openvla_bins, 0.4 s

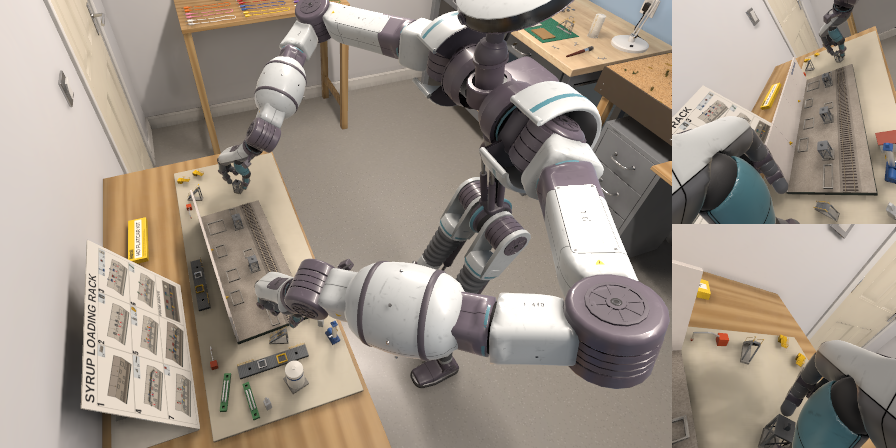R -335 -142 1527, -3 66 75, -90 -34 27, 21, tips 22 29 153, 23 87 154, 9 54 92. L -117 201 1007, 1 68 73, 81 43 -41, 18, tips 22 -31 153, 23 -85 155, 9 -54 93. Base. Camera 1958, -1 -68 -74

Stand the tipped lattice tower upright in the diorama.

128 128 128 128 128 128 24 128 133 128 128 123 128 128 128 128 128 128 128 128 128 128 40 128 128 128 128 128 128 128 128 128 128 128 128
